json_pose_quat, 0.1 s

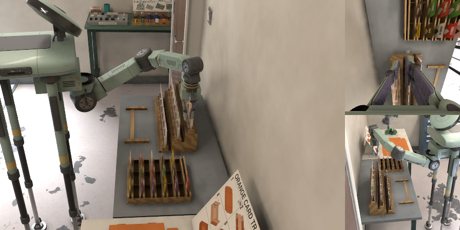R 679 -281 239, 0 1 -100, -98 17 1, 16. Base. Camera 222 -1566 1108, 24 81 -54, 97 -26 4
{"arm": {"position": [0.679, -0.281, 0.239], "rotation": [0.000, -0.642, 0.766, 0.004], "gripper": 0.016}, "base": [0.000, 0.000, 0.000]}

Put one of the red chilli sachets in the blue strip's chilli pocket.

{"arm": {"position": [0.663, -0.339, 0.220], "rotation": [-0.001, -0.642, 0.767, 0.000]}}
